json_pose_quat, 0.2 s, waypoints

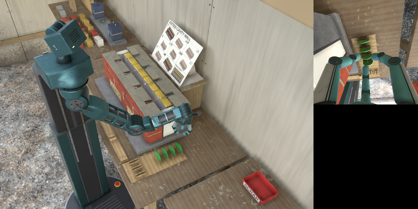R 264 496 983, -3 -4 -100, 64 -77 1, 32, tips 0 -24 152, 21 12 153, -21 12 153. Base. Camera 1075 -298 2245, -58 44 -68, 60 80 0
{"arm": {"position": [0.264, 0.496, 0.983], "rotation": [0.013, 0.940, 0.339, -0.023], "gripper": 0.032, "thumb": [0.000, -0.024, 0.152], "index": [0.021, 0.012, 0.153], "middle": [-0.021, 0.012, 0.153]}, "base": [0.000, 0.000, 0.000]}

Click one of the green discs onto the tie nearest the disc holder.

{"arm": {"position": [0.254, 0.466, 0.903], "rotation": [0.003, 0.910, 0.414, -0.003]}, "base": [0.000, 0.000, 0.001]}
